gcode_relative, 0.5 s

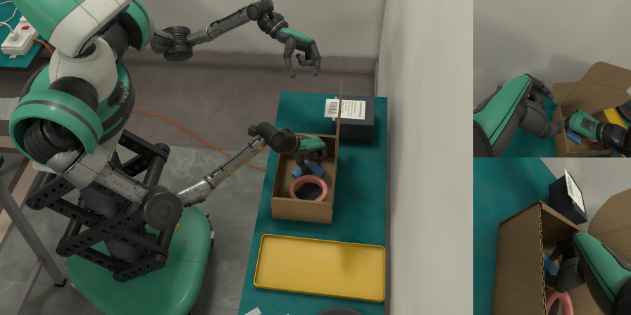R 610 49 22, 30 -18 -94, 58 82 3, 13, tips 14 25 125, 16 62 125, 7 44 67, -10 42 60, -21 41 54. L 566 207 231, 17 -82 -55, -98 -20 -1, 29, tips 15 -16 124, 15 -77 125, 6 -43 74, -10 -40 66, -22 -39 59. Base. Camera 682 -970 1236, -18 64 -75, 98 17 -9

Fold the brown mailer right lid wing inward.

T1 G91 G1 X-6.3 Y-29.8 Z66.7 A7.2 B3.2 C-5.5 S29.4
T1 M100 (thumb) 0.5 -8.4 0.1
T1 M100 (index) 0.1 14.0 0.0
T1 M100 (middle) 0.1 -0.4 5.4
T1 M100 (ring) -0.9 -0.1 3.6
T1 M100 (little) -0.4 0.0 3.3
T2 G91 G1 X55.9 Y-0.8 Z2.4 A0.0 B0.0 C0.0 S28.7
